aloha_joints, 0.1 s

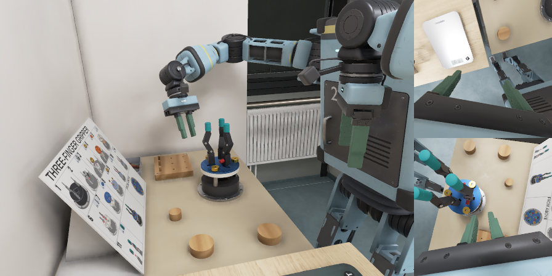R joints 110 49 -115 83 -54 71 94, 484 -276 194, -11 41 -91, 95 32 3, 24. L joints 98 50 -74 134 -78 102 -129, 290 194 284, 0 0 -100, -57 -82 0, 94. Torso joints 520. Base. Camera 663 553 473, -26 -91 -33, -96 29 -4
[1.707, 0.879, -1.292, 2.342, -1.356, 1.773, -2.259, 0.86, 1.913, 0.864, -2.015, 1.452, -0.942, 1.236, 1.638, 0.21, 0.520, 0.000, 0.000, 0.000]

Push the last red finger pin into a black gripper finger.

[1.711, 0.879, -1.289, 2.345, -1.353, 1.774, -2.256, 0.86, 1.922, 0.736, -1.977, 1.309, -0.996, 1.310, 1.249, 0.58, 0.520, 0.000, 0.000, 0.000]
